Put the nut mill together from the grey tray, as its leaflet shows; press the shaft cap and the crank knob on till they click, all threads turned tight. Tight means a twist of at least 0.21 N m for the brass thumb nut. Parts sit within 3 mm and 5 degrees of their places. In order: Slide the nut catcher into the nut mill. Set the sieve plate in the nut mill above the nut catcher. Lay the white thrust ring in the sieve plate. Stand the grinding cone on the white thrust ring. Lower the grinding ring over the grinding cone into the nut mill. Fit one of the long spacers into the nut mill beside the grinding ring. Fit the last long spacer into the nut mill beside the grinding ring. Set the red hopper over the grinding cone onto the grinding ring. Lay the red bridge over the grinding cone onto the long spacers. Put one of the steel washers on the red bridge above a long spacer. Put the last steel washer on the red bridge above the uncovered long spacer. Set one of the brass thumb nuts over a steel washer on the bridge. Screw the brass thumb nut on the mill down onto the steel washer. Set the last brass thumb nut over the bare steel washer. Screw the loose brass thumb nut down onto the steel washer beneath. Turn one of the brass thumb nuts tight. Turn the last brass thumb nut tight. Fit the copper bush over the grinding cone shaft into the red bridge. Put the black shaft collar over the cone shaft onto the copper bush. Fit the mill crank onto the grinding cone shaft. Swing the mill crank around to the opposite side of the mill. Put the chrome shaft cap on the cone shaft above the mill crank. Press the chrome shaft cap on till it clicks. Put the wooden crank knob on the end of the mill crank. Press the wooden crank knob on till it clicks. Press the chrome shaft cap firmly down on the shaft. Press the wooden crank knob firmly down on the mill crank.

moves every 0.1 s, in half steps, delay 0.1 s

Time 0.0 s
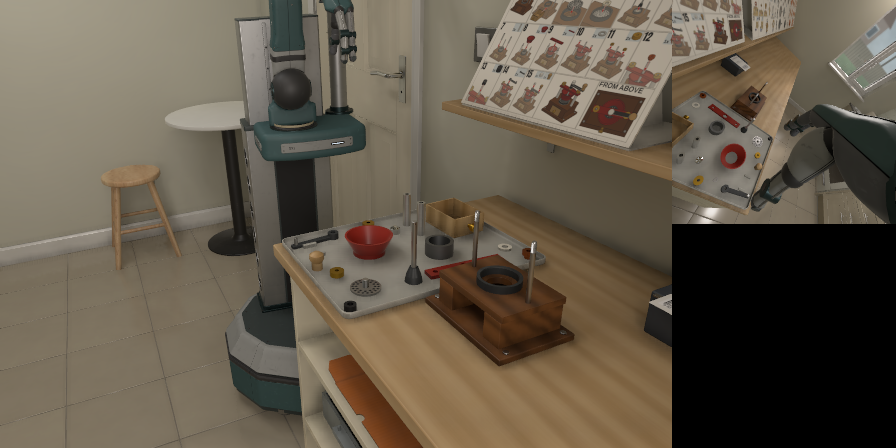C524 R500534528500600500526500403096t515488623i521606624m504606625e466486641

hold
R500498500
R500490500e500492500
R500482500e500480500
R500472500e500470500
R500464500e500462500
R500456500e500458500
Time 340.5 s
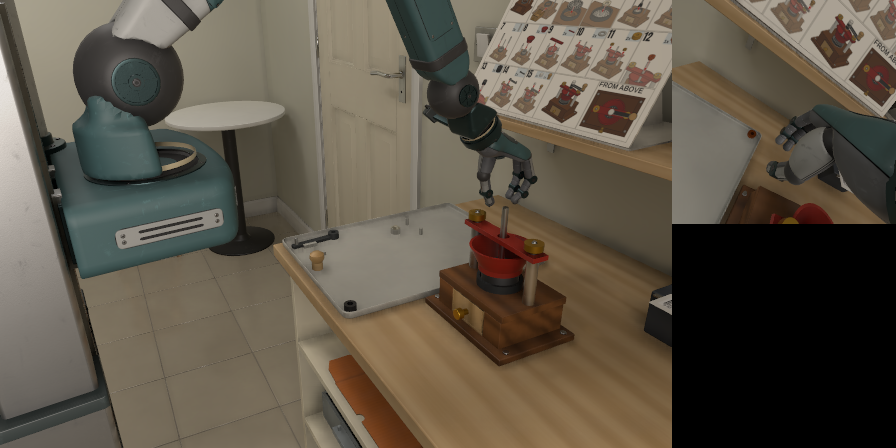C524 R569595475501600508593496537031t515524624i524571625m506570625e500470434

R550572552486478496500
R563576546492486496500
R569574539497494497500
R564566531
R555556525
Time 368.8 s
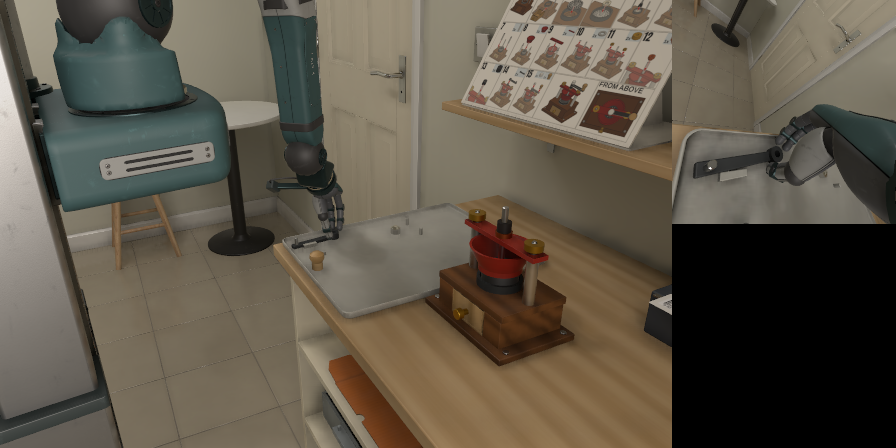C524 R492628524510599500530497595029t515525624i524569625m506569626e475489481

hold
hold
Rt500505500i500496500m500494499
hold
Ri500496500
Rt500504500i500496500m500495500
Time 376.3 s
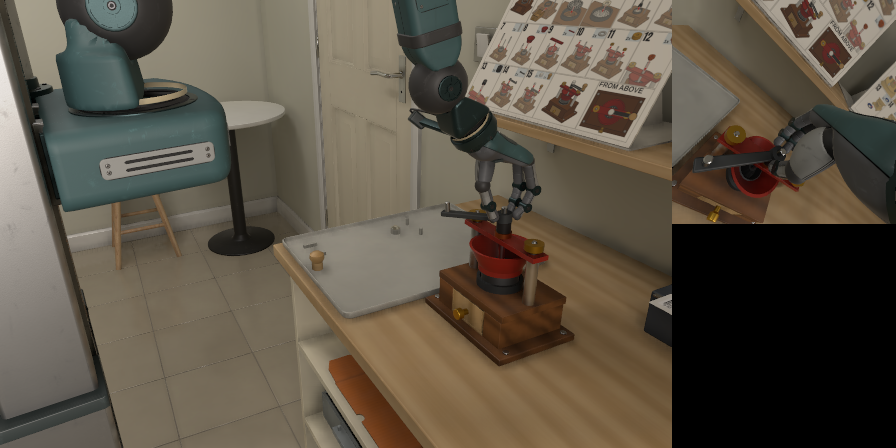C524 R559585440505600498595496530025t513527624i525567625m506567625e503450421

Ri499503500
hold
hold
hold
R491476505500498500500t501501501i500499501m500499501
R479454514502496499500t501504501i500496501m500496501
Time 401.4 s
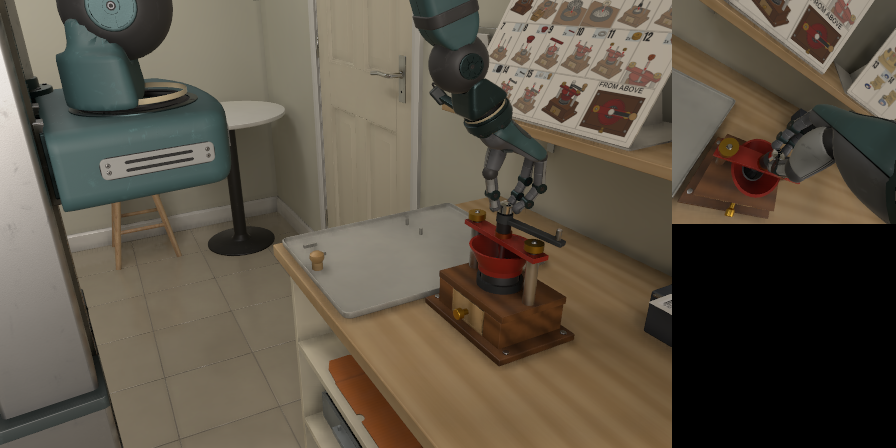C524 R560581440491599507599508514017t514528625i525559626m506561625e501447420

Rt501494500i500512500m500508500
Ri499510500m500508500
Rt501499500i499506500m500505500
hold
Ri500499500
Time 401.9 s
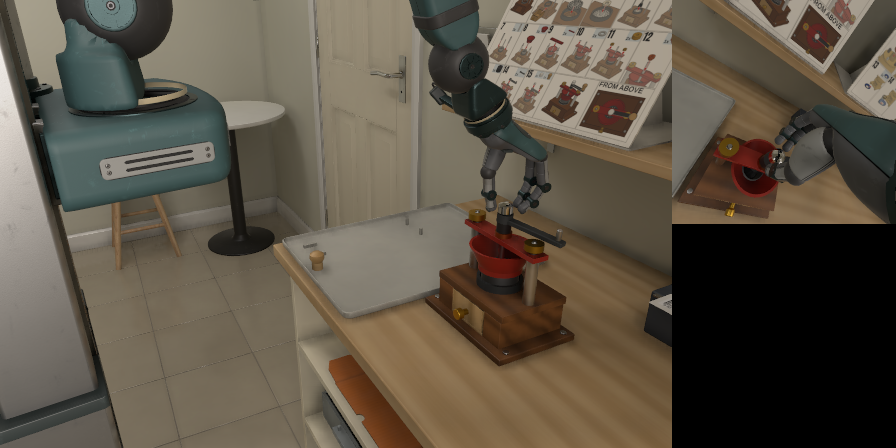C524 R560581440491599507599508514028t515525625i524568626m506569625e501447420

hold
Rt500501500
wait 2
R498498501497492492500
R496494499495486485500
R494494500492482484500
R494494500492484484500
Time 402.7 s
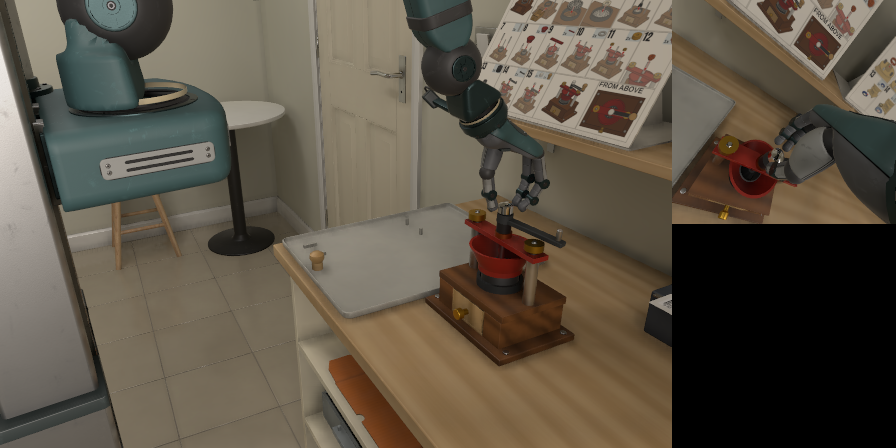C524 R560580440499600503598500522028t515526625i524568626m506569625e500446420

hold
R500500500499498496500
R500500500
Rt500506500i500493500m500495500
R500500500500500500500
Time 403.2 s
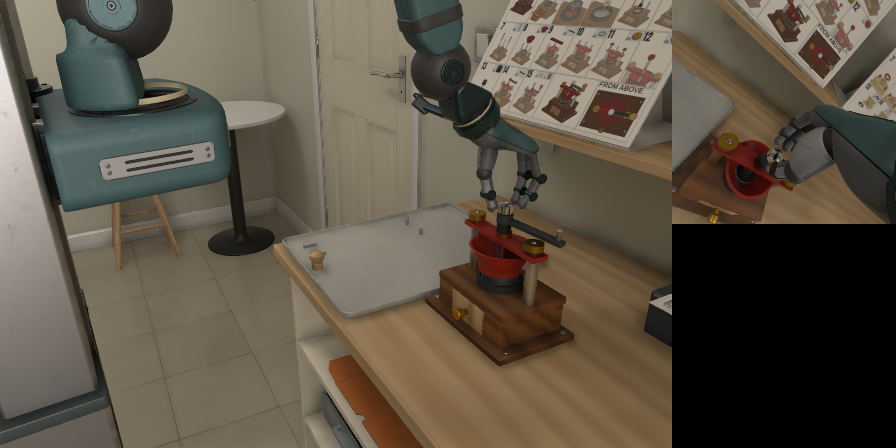C524 R559580440504600501597496525026t515527625i524567626m506568625e500446420

Rt500506500i500492499m500495500
R500500500t500505500i500492499m500495500
Rt500500499i500498500m500495500
Rm500495500
Rt501509498i498495499m500498499
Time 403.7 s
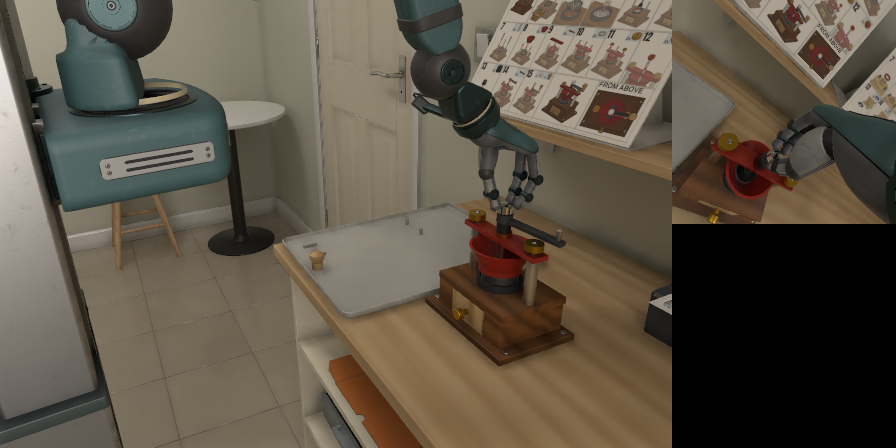C524 R559580440504600501597496526016t515529625i525561626m506560626e500446420

Rt502522493i498489496m500493496
Rt503529490i497486495m500490495
Ri497485494m500490495
R500506500t502517494i498490496m499491495
R500510500t501507498i499493498m499491496
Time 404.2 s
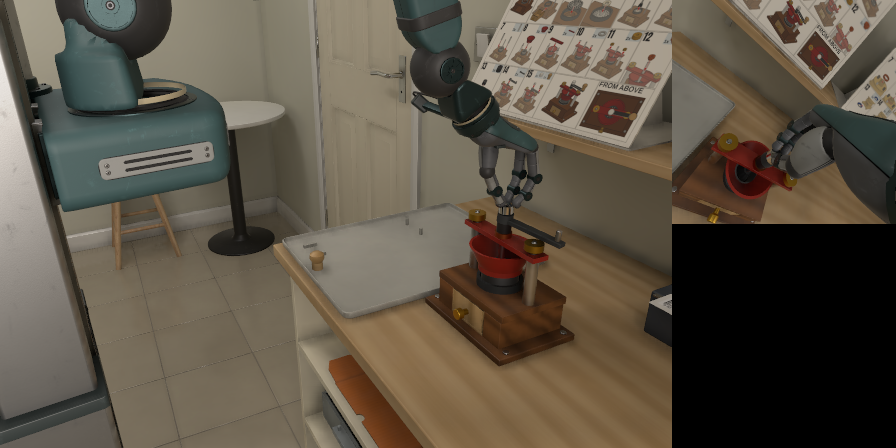C524 R559579440504600501597496525004t515539623i524556625m506561626e500446420

R500514500t501502500i499496499m500494497
R500518500t501500500i499499499m500496497
R499522498
R499526498t501503500m500498499
R499528498
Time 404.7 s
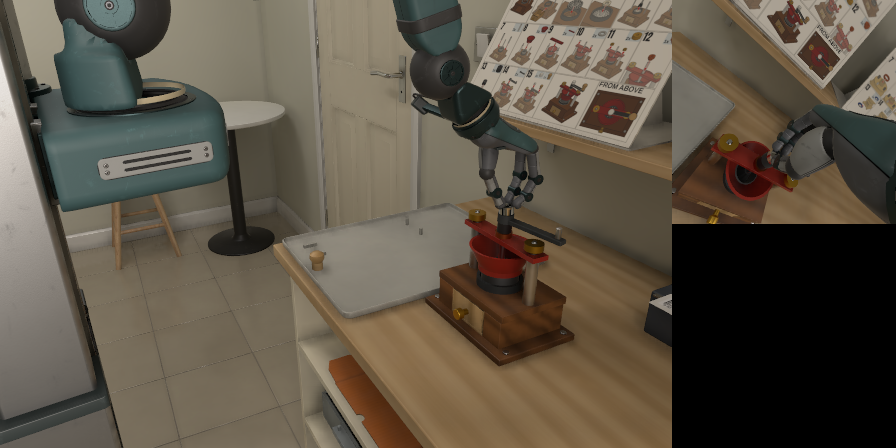C524 R560580440504600501597495525006t514537623i524557624m506561625e500446420

R499532498
R499534498
hold
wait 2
R499522498
R499512498
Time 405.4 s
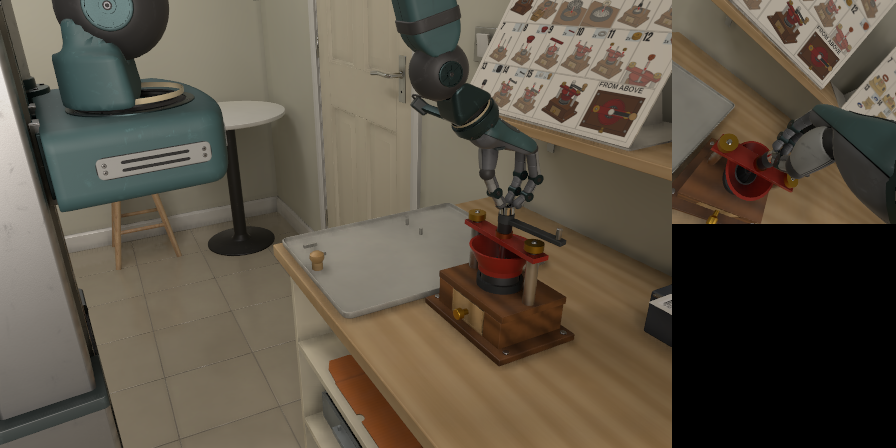C524 R559580440505600501597495525006t514538623i524557624m506561625e500446420

R500506500
R500500500t501501500i500498500m500498499
R500500500i500499500m500499500
Rt500499500i500501500m500501500
Rt500497500i500504500m500504500
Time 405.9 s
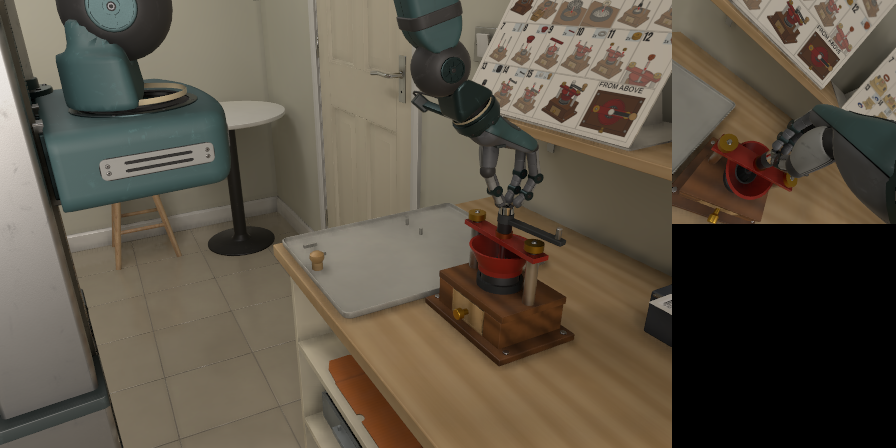C524 R559579440504600501597496526006t515538624i524557625m506562626e499446420

Rt500494500i500506500m500506500
Rt500488501i500510500
Rt500487501m500503500
Rt500492501i500504501
Rt500497500
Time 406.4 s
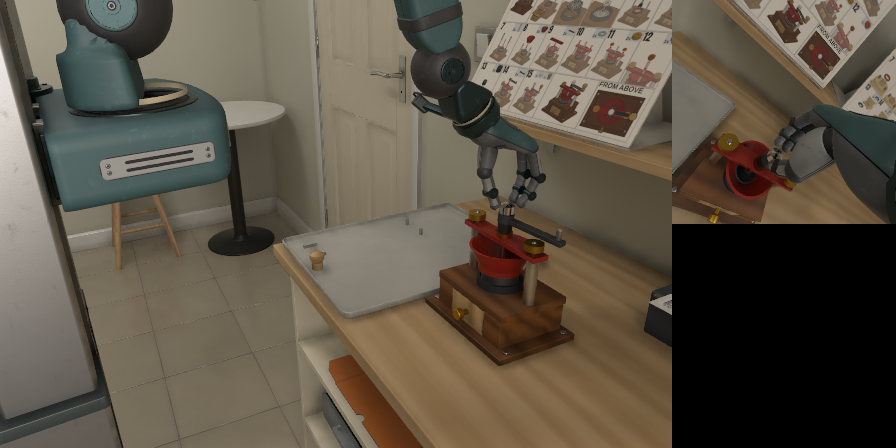C524 R559579440504600501597496526026t515526624i524568625m506568625e500446420

hold
hold
hold
R491476505500498500500i500501500
R479460514500496500500t501495500i500506500m500506500
R454482531500490500500
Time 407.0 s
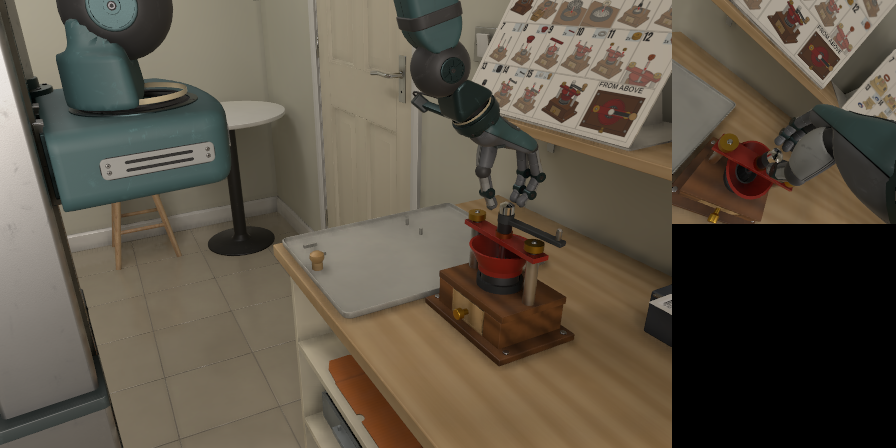C524 R558576441504600501596496526028t515525624i524568626m506568625e496442420

R429522546500484500500i500505500m500505500
R420546556500480500500t500498500
R416550557500480500500
R414550558501478502500
R414550558501478502500
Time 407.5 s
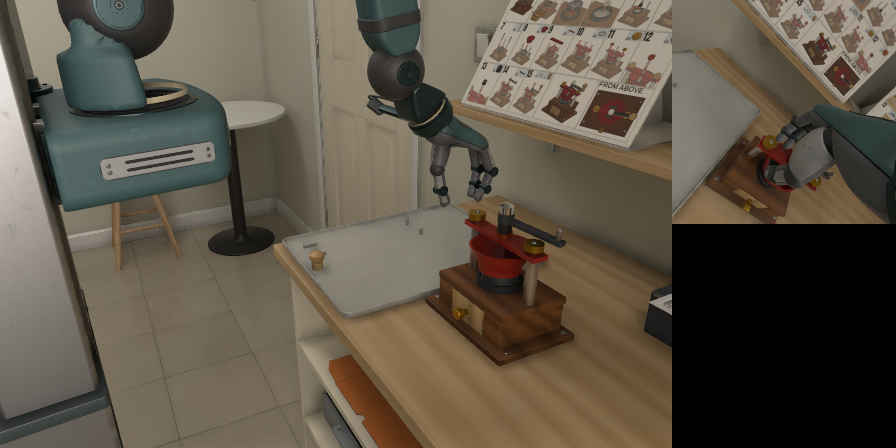C524 R540583453504600501591496541039t515520624i524574626m506574626e496446431

R417550559500476500500
R415552560500476500500
R415550560501474502500
R414550558501474502500
R414550558500472500500
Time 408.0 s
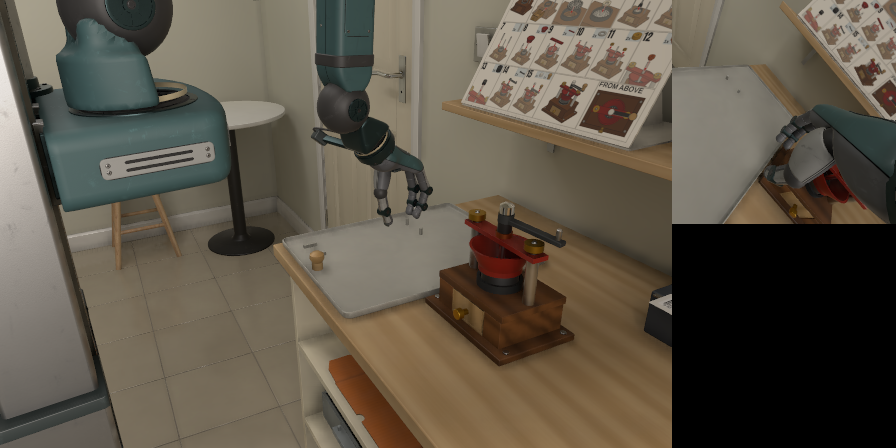C524 R519596467503600502580497560039t515520624i524574626m506574626e496458448

R414550558500472500500
R414550558501472502500
R416548557501472502500
R423544553500474500500
R433538545502476499500
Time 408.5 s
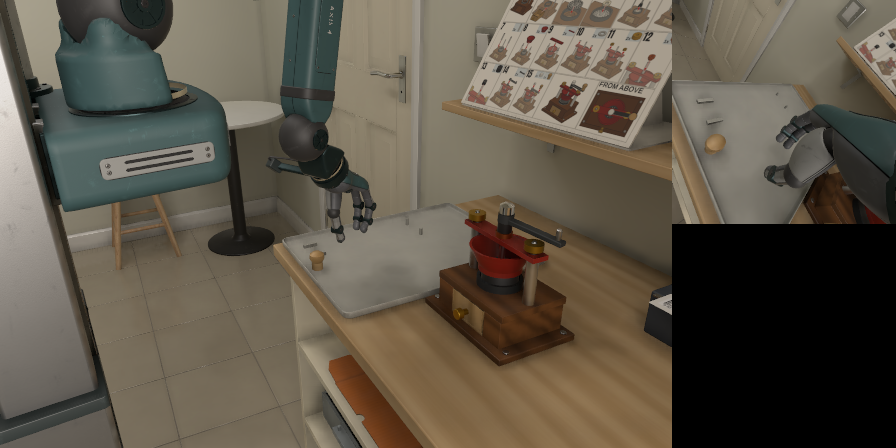C524 R497609481502600502562497578039t515520624i524574626m506574626e488471466

R449528535503484501500
R466518523501490502500
R483508512500494500500
hold
R498500501
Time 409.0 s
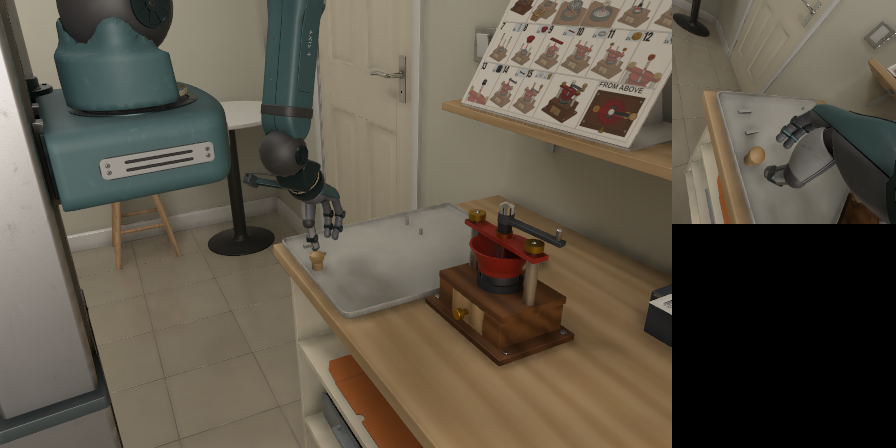C524 R488615488502600503553497585039t515520624i524574626m506574626e483476472

hold
hold
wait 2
R487514505500496500500
R478530510500494500500
R481536511500494500500
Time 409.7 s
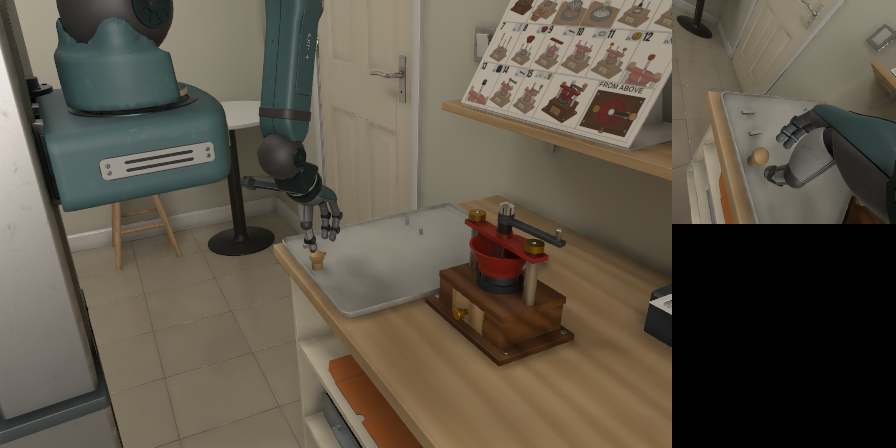C524 R486618489502600503551497586039t515520624i524574626m506574626e482479474

R490534508
R496528501
R497520499
R498512501
hold
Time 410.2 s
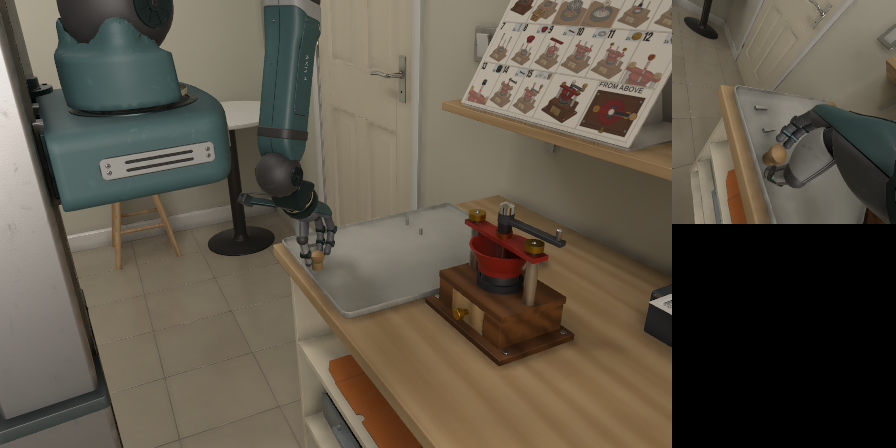C524 R484624490501600503550497587039t515520624i524574626m506574626e481486477

R500500500
Rt500505501i500493500m500495500
Rt500505501
Rt500505500i500493500m500495500
Rt500506500i500493500m500494500
Rt500506500i500493500m500495500
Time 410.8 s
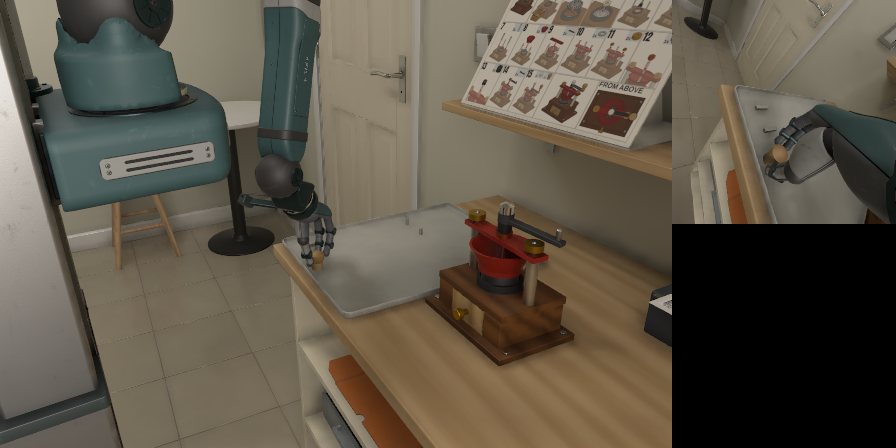C524 R484624489501600503550497587028t515525625i524567626m506569626e481486477

Rt500503500m500494500
Rt500504499i499496499m500499499
Rt501509497i499495498m500497498
Rt501515496i499493498m500495498
Rt501516496i499492498m500494498
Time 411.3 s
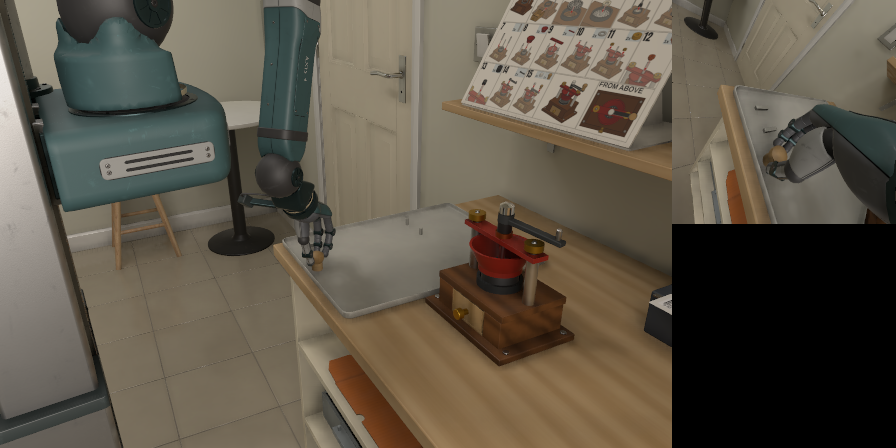C524 R484624489501600503550497587023t515526625i524564626m506565625e481486477

Ri499491497
hold
Rt502515496
hold
hold
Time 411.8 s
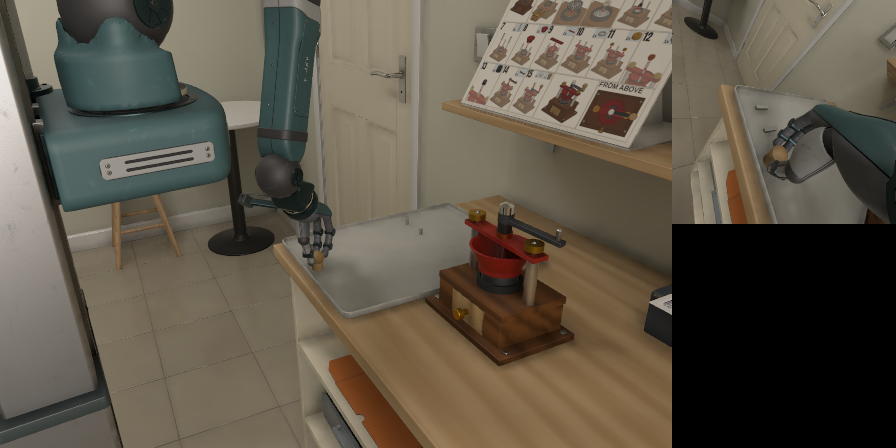C524 R484624489501600503550497587022t514527625i525563626m507565625e481486477

R503470497
R511442490500504500500
R534434469500514500500
R555444447500522500500
R568450436500528500500t504515496i498492498m499493498
